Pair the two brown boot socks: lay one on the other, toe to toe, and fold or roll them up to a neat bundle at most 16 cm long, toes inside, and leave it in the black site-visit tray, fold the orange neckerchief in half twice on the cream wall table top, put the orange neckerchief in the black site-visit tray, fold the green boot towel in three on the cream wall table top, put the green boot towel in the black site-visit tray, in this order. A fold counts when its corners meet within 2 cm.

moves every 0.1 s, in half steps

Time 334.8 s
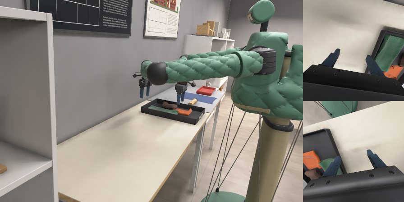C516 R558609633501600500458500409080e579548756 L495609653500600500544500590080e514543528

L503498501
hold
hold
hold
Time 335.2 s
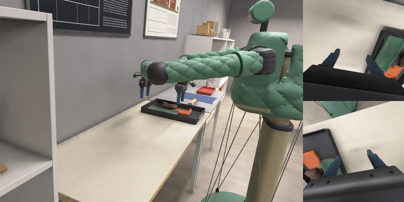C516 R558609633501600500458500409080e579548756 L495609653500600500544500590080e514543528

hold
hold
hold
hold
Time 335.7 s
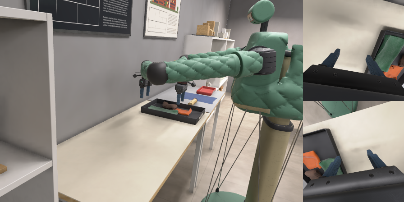C516 R558609633501600500458500409080e579548756 L495609653500600500544500590080e514543528

done
